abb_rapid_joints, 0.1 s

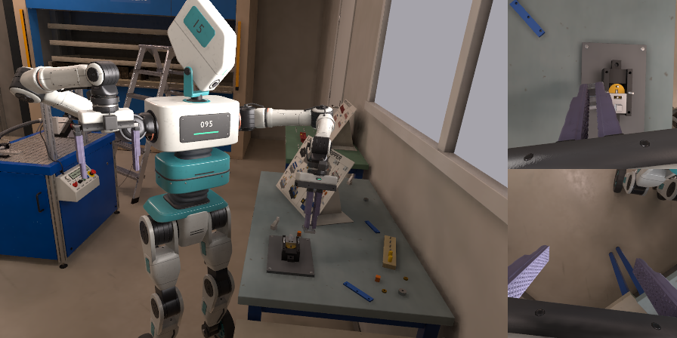R joints 17 118 11 121 -52 99 -148, 284 -370 324, 0 0 -100, 0 100 0, 128. L joints 99 46 -103 97 -85 64 20, 539 177 128, 21 -24 -95, -50 -86 10, 11. Torso joints 404. Base. Camera 1260 -598 678, -76 56 -33, 58 82 6
T_ROB_R: MoveAbsJ [16.8,117.8,10.7,120.8,-52.0,98.7,-147.8], vmax, fine, tool0;
T_ROB_R: g_MoveTo 128.0;
T_ROB_L: MoveAbsJ [99.0,46.5,-103.2,97.0,-85.1,63.9,20.1], vmax, fine, tool0;
T_ROB_L: g_MoveTo 10.8;
Set_torso [404.2];
Set_base [0.0,0.0,0.0];

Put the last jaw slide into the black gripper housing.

T_ROB_L: MoveAbsJ [97.1,41.4,-101.8,97.2,-84.4,63.2,17.2], vmax, fine, tool0;
T_ROB_L: g_MoveTo 0.0;
Set_base [0.1,0.0,0.0];
